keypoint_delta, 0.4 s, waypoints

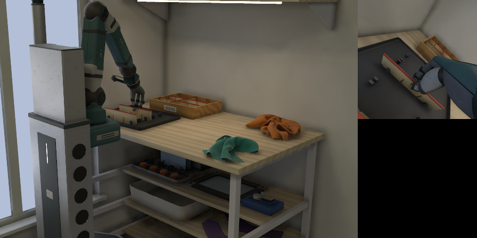R -210 531 2274, -11 99 1, 54 6 84, 1, tips 15 36 125, 21 53 126, 4 53 125. Base. Camera 587, 0 25 97, 100 -1 0

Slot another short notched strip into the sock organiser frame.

R500469500503501504498501496t501508497i499495497m500498499
